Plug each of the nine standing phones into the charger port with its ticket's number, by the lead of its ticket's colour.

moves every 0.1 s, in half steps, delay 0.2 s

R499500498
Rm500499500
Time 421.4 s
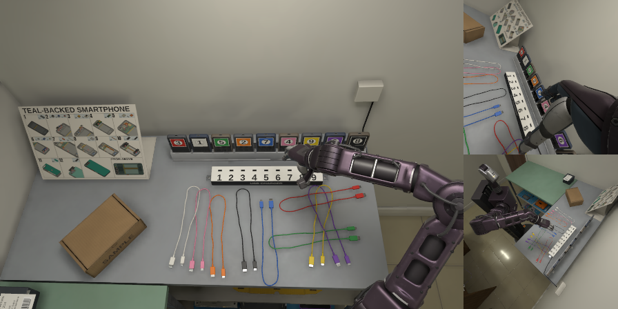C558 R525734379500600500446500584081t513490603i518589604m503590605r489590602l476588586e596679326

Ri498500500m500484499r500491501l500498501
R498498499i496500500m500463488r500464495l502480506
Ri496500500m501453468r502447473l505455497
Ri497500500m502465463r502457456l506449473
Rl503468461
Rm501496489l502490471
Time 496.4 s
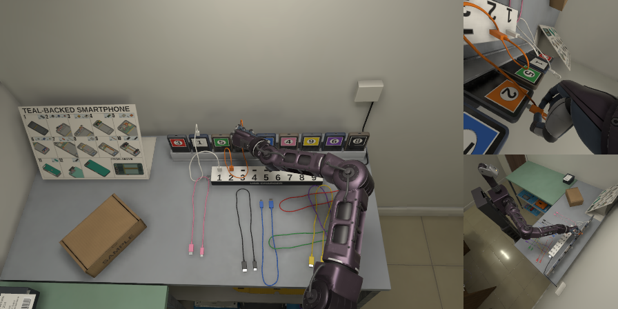C558 R486766436502535594400500502003t516527591i516549592m506537554r491535548l482535544e559721361

Rt501506497i501495497
Ri501494497m500500499r500501499
Rt501507497i501493497l500501499
R500502500t502515492i503485491m500500501r500500501l500500501
Rt504525483i506477482l500500501
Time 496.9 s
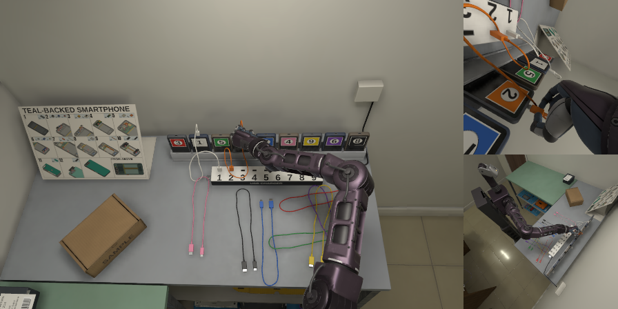C558 R486766436502535594400500502003t515528590i515549592m506537553r492536548l482535544e559721361

R501504502501500502500t505530475i507473474m500500501r500499500
R501508502500500506500m500500499r500500499l500500499
R500510500500500508500t505531474i508472473
R499512498500500508500r500501499
R499514496i508471472
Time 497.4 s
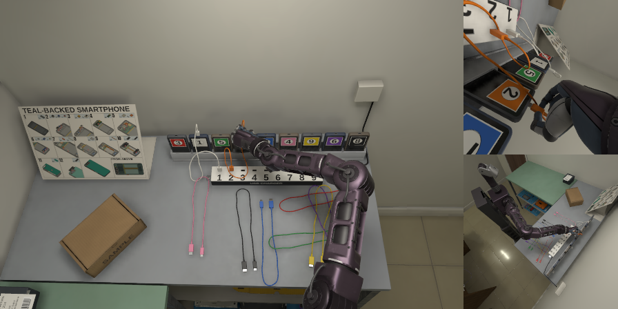C558 R487766437501535594400497502001t516529590i515549592m506537554r492535548l481535544e559721361

hold
hold
hold
R494512500498492494500
R494512500497486490500
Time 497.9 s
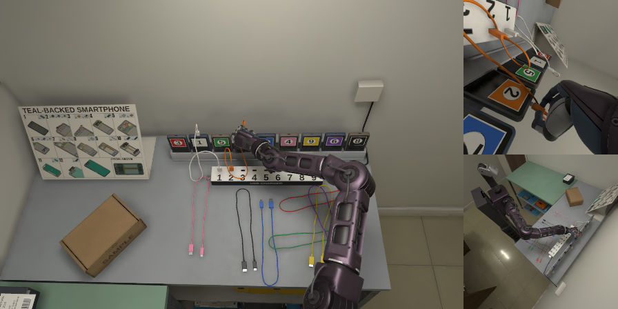C558 R487767437500534594400494502000t516532590i515551592m506537553r492536547l481535543e559722361

R494510500498482488500t505526476i509470471m500501499
R494508495499482490500t506526476i509469471
R496506495500480494500
R496508495499480496500
R499510496497486497500
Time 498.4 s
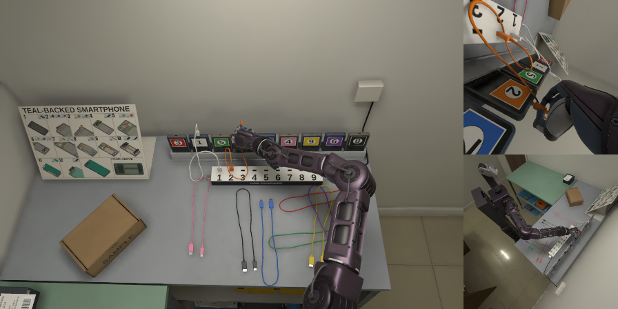C558 R486767437493535594400499492000t514534588i515552591m506538553r492536547l481535543e560722361

Rt506525478
R496508495499508498500
R494506495502522499500
R496508495501520498500
R498508494499506498500
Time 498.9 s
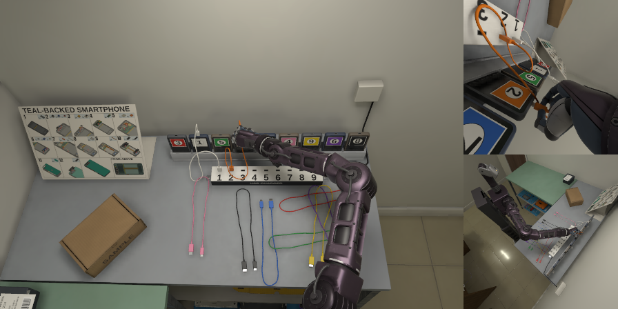C558 R486767437488535593401500487000t512535588i515553592m506538552r492536547l481535543e561723361

hold
hold
hold
R503506497500496508500
R506506498500492521500
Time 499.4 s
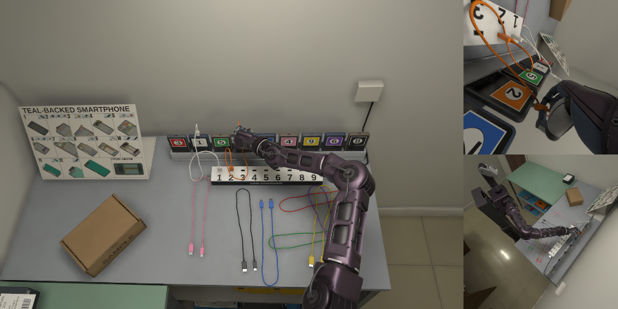C558 R486768437493535593400500492000t511536588i515553592m506538552r492536547l481535543e559721361

R506506498501490529500
R503508497501488529500
R501508496500484519500
R500510494500482506500
R501512496500486500500
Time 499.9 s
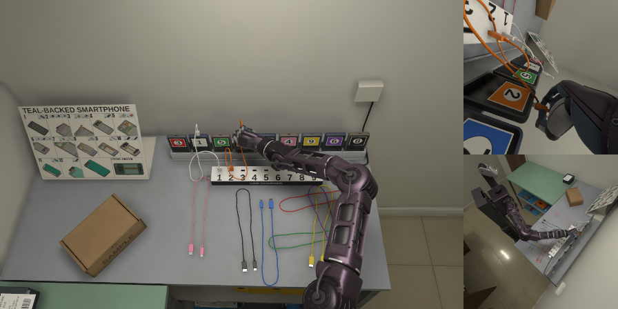C558 R487767437480531593403482486000t511536587i515553592m506538552r492536547l481535543e561725360

hold
R499510496498510499500
R499510496498522499500
R499512496497518497500
R501512496499504496500
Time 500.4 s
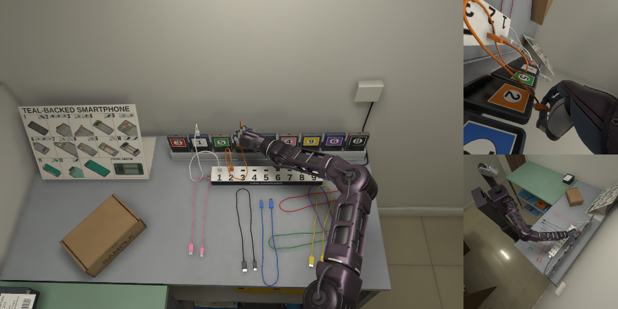C558 R487768437477531592404479483000t510537587i515553592m506538552r492536547l481535543e561725360

hold
Rt510522481
hold
hold
R501512498499500504500
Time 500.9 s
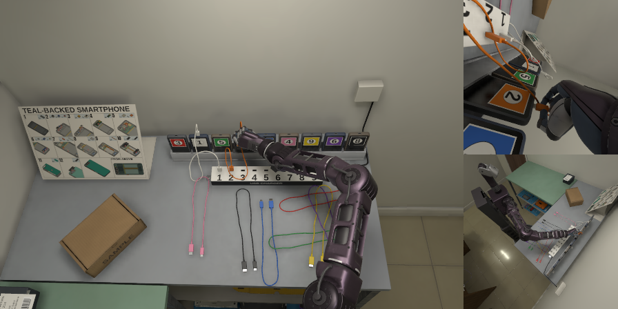C558 R487768437481531593403480487000t510537587i515554592m506538552r492536547l481535543e561725360

R503512497499500511500
R501512498499506511500
R501514498499512502500
R501514496499512498500
R501514496
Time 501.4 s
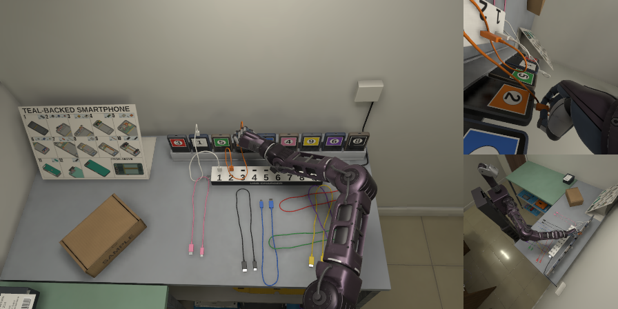C558 R487768437481530594404473489000t510537587i515554592m506538552r492536547l481535543e561726361

R499512498499490498500
R499514498499476498500
R501514498
R501516498499494496500
hold
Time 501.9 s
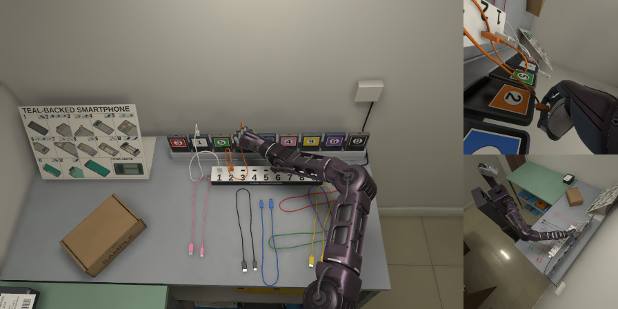C558 R487768437477530593405473485000t509538586i515554592m506538552r492536547l481535543e561726361

R499514498499502496500
R501514498
hold
hold
R501514496499506496500
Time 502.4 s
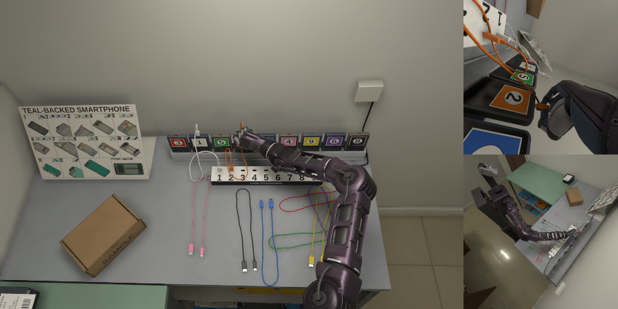C558 R487769437477530593405473485000t509538586i514554592m506538552r492536547l481535543e561726361

R501516496499512496500
R503516497499512496500
hold
R501514498501490498500
R502516499499476498500
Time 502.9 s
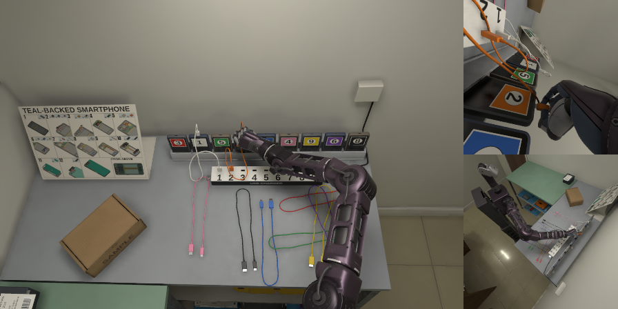C558 R487769437483530594404473491000t509538586i514555592m506538552r492536547l481535543e561726361

Re502510501
R501516498499496496500
R501516496
hold
hold
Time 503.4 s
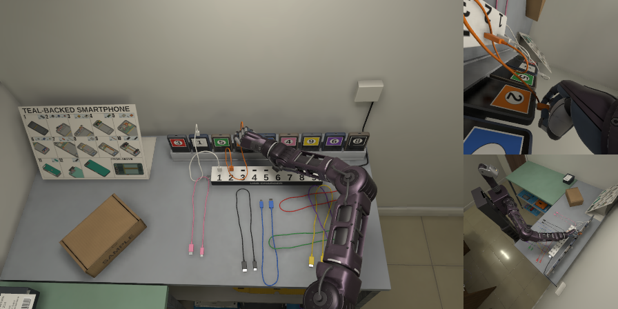C558 R487769437474529592405473482000t509539586i514555592m506538552r492536547l481535543e561727361

R501512498t511519485i509466473
R501506498t510516488i508468477r500500499l500501499
R501500498t509512492i507471482
R499496498t508508495i506474486m500500499
R499492498502500499500t506506497i504478489
R499492498t506507497i504481490
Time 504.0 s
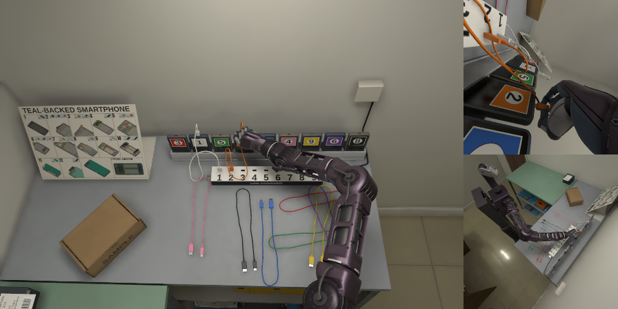C558 R487769437475530592405473483000t509538586i514554592m506538552r492536547l481535542e562727360

R501494498t505508497i503484491m500500501
Rt505508497
Rt503505498i502489494
Rt502502499i501492496
Rr500500501l501499501
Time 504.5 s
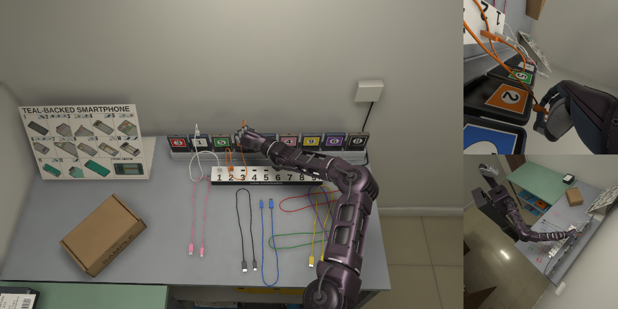C558 R487767437475529592405474483000t513531589i516550593m506538552r492536546l481536542e562726360

Rm500499501
hold
R499496496500502500500r500500501l500500501
R499492496502502499500m500500501
R497490497503504497500
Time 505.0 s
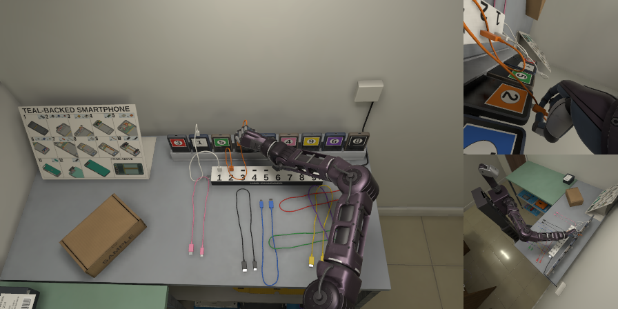C558 R487767437475529592405474483002t513529590i516549593m506538553r492536547l482535543e562726360

R497494497503504495500
R497496497504506493500
R499500496504506493500
R498500494504506493500
R496498495505506494500
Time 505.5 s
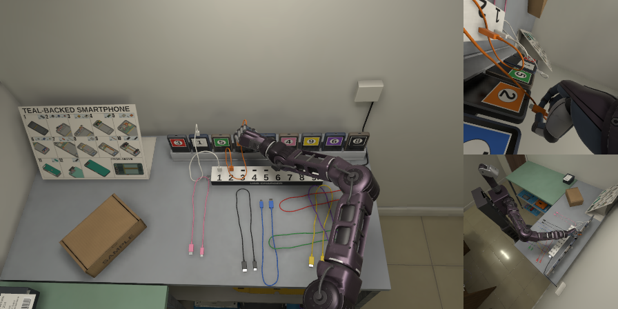C558 R487766437479528594404477486002t514529590i516549593m506538554r492536548l481535544e563726360

R497498497505506494500
R497500497504506493500
R498500494504506493500
R496498495504506493500
R497498497504506493500
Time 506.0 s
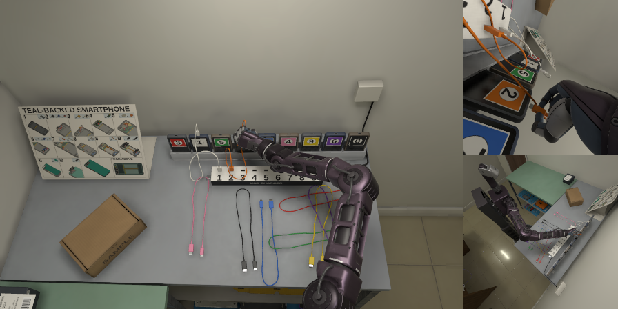C558 R487766437485526595402483490002t514529590i516549593m506538554r492536548l481535544e562725360

R497498497504506493500
R497500497505506494500
R498500494505506494500
R496500495502506493500
R497498497502506493500
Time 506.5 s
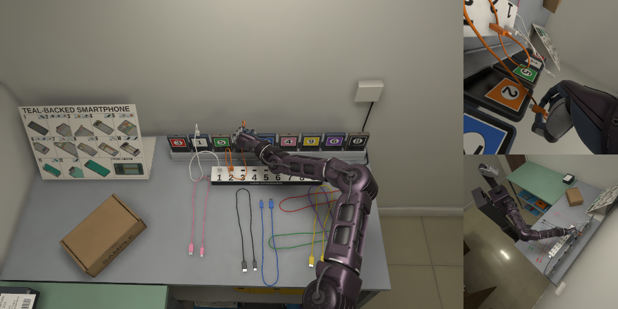C558 R487766436492523597401489494002t514529590i516549593m506538554r492536548l481535544e562725360

R497498497503504495500
hold
hold
hold
hold
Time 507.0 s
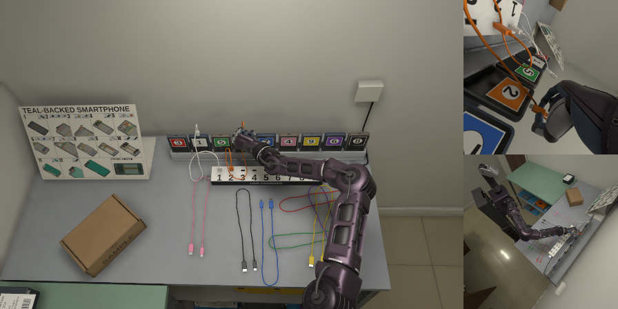C558 R487766436496522598400493498002t514529590i516549593m506538554r492536548l481535544e561725361

hold
R499496498
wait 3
R496500501492500494500
R493502504483502493500
R492502502486500494500
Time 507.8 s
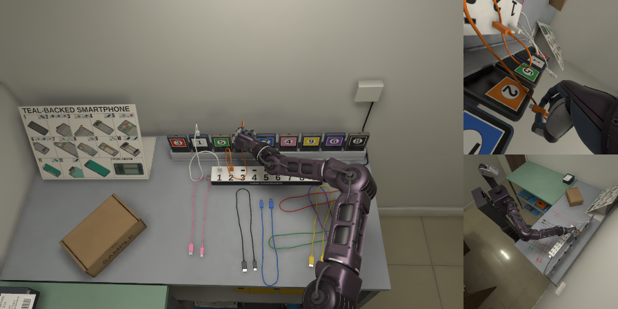C558 R487766436496522597400493498002t514529590i516549593m506538554r492536548l481535544e561725361

R494504500
R498504499
R499506498
Rt502506498
Rt502507498i501492496
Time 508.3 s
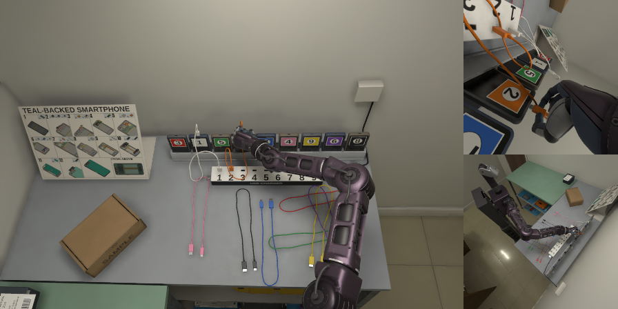C558 R486767437497529596400497498002t513528590i516549593m506538554r492536548l481535544e560725361

Ri501491495m500500499r500500499l501500499
Rt502508497i501490494
Rt503509496i502489494l500500499
Rt504517491i504482488l500500501
R500502500499500504500t506527481i507475477m500500501r500500501
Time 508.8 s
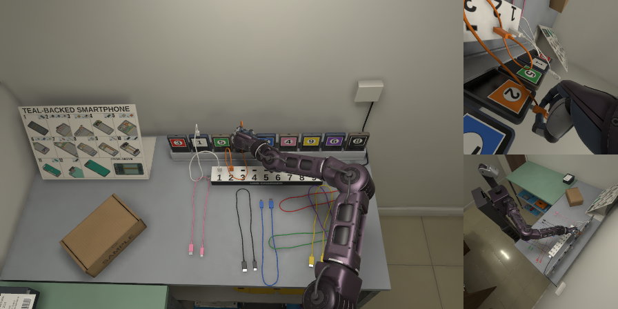C558 R486767437497529596400497498002t513529590i515548593m506538553r492536547l482535543e560725361

R502504499500500506500t507531475i506472471
R504506501501500510500t508531474m500500499r499500500l500500499
R504508499501500510500i508472473
R502510499500500508500r500500499
R499512498499500504500t509528475
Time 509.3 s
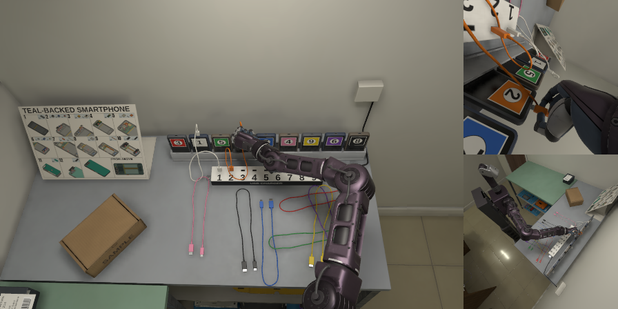C558 R486767437496529596400492498000t511532590i516549591m506538553r491536548l482535543e560725361

hold
hold
hold
R499508502501508502500
R499508502500516506500
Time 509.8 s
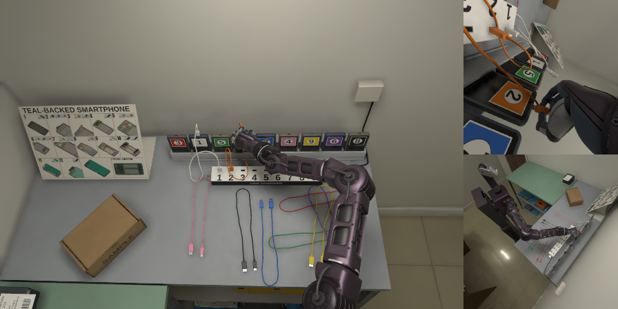C558 R487768437495529596401488498000t509533589i515551591m506537553r492536547l482535543e560726361

R499508502500520508500
R499508504500520506500
R499508504499520504500
R499510502501520502500
R498512501500514500500
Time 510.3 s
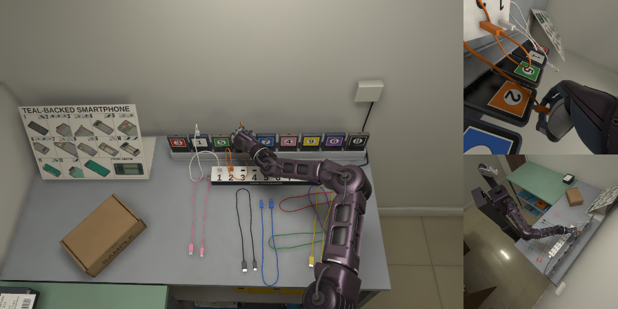C558 R487768437506529596402483511000t509533589i515551591m506537553r492536547l482535543e558727361

hold
R501510502499490498500
R502510501501478498500
R504512501
R504510499499496498500t512523481i508468472
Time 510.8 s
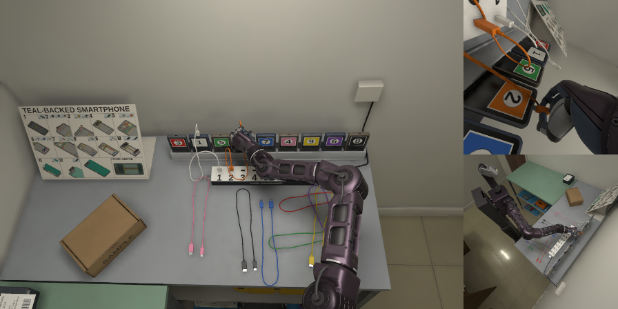C558 R487768437509529595403482515000t508535587i515551591m506537553r492536547l482535543e557728362

Rt512521483
hold
hold
R502502499t511518487i507469476r500501499
R499498498500500500500t510515490i506472480m500501499
R499492498t510512494i505475485l500501499
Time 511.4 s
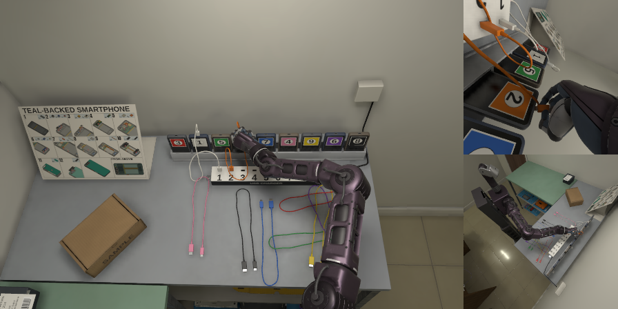C558 R487769437505529596402482511000t507538586i515552592m506538553r492536547l482535543e558727362

R499490498t509508496i504479489
R499490498t508507497i503482491
Rt507507497i503486492
Rt505504499i501491495
Rt504504499i501493496m500500501l500500501
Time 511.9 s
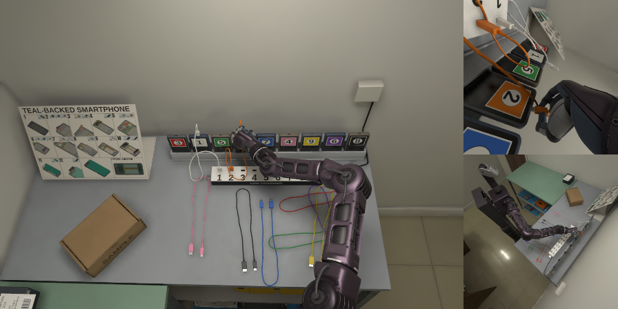C558 R487767437505529595402482511000t510532588i515549593m506538552r492537546l481536542e559727361

Rm500499501r500499501
Rt503505499l501499501
Rm500499501l501499501
R499498498m500500501
R499496498502498501500i501494497r500500501
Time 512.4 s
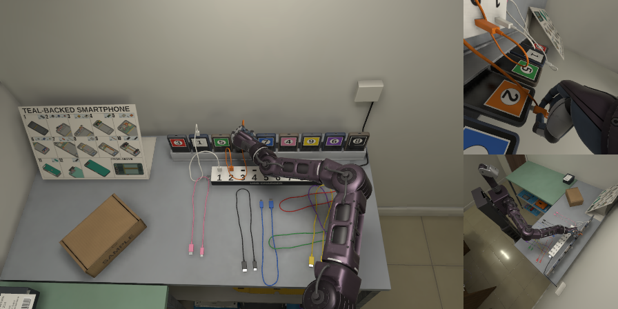C558 R487767437505529596402482511002t512529590i515548593m506538553r492536547l481535543e559727361

R499494496504496501500m500500501l500500501
R499496496505494503500
R499498496505492503500
R499500498505492503500
R499500498505492503500
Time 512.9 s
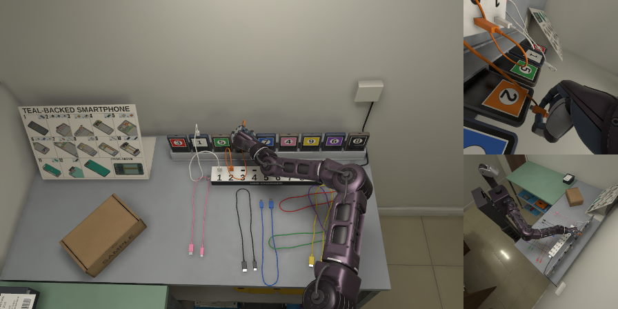C558 R487766437503527596402482509002t513528591i515548593m506538554r492536548l482535544e559726361

R497500497505492503500
R497500497505492503500
R497500497505492503500
R499498496505492503500
R499498496504492501500
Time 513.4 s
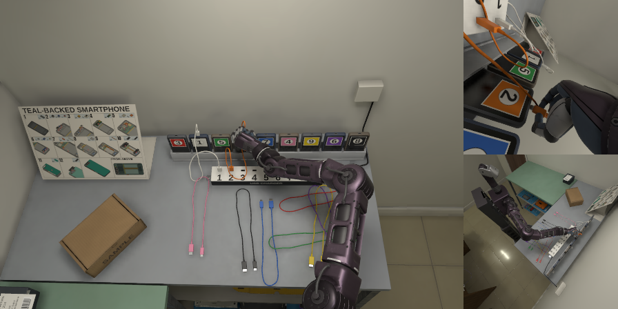C558 R486766437496523597402479501002t513528591i515548593m506537554r492536548l482535544e560727361

R499498498504492501500
R499500498505494503500
R499500496503496503500
hold
hold
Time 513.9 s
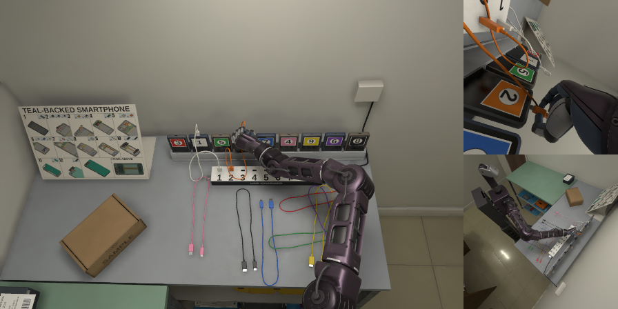C558 R486766437489520597403478494002t513528591i515548593m506537554r492536548l482535544e560727361

hold
R499498498499500496500
R498498499496502495500
R498498499494502494500
R498496499494504494500
R499496498494504494500
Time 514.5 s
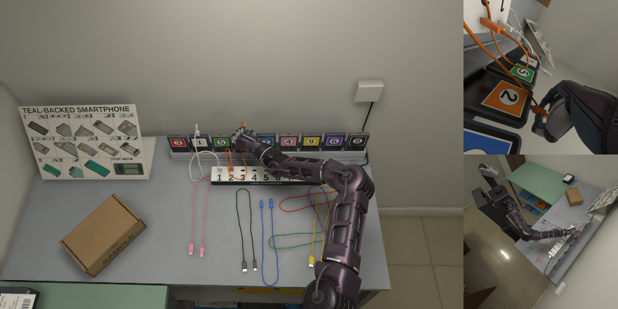C558 R486767437489520597403478493002t513528591i515548593m506537554r492536548l482535544e560727361

R499498498494502494500
R499498496494502494500
R499498498493502492500
R499498496493504492500
R499496498494504494500
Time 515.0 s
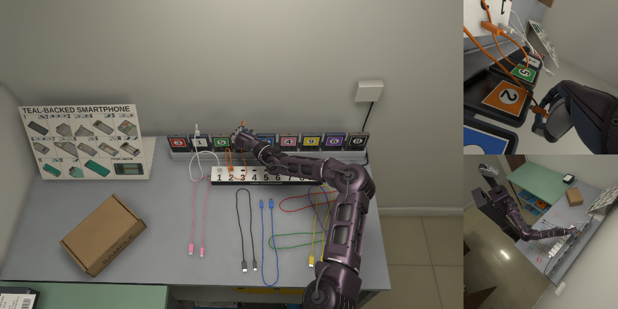C558 R486766437492526596401483497002t513528591i515548593m506537554r492536548l482535544e560726361

R498496499494504494500
R498496499494502494500
R498498499494502494500
R499498498494502494500
R499498498494504494500
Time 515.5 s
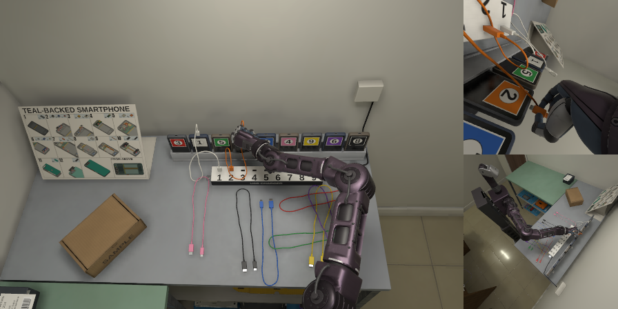C558 R486766437496531595401489500002t513528591i515548593m506537554r492536548l482535544e560725361

R499496496493504492500
R497498497494502494500
R498498499494502494500
R499498498
hold
